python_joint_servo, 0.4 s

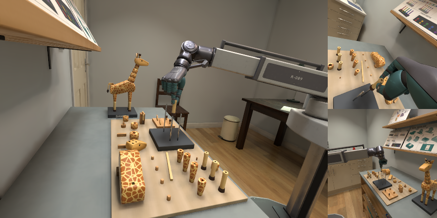R joints 1 98 161 38 -81 -60, 718 117 205, -4 10 -99, 49 87 6, 0, tips 15 37 121, 16 64 122, 7 33 76, -8 29 68, -17 31 61. Torso joints 609. Camera 732 745 354, 4 -96 -28, -99 -7 10
arm.servo_j([0.012, 1.708, 0.161, 0.656, -1.419, -1.042])
arm.gripper.move(0.000)
arm.move_thumb(0.015, 0.037, 0.121)
arm.move_index(0.016, 0.064, 0.122)
arm.move_middle(0.007, 0.033, 0.076)
arm.move_ring(-0.008, 0.029, 0.068)
arm.move_little(-0.017, 0.031, 0.061)
torso.move(0.609)

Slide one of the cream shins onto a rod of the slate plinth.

arm.servo_j([0.011, 1.647, 0.157, 0.662, -1.370, -1.079])
arm.move_thumb(0.015, 0.041, 0.120)
arm.move_index(0.016, 0.059, 0.122)
arm.move_middle(0.007, 0.032, 0.076)
arm.move_ring(-0.008, 0.029, 0.067)
arm.move_little(-0.016, 0.031, 0.061)
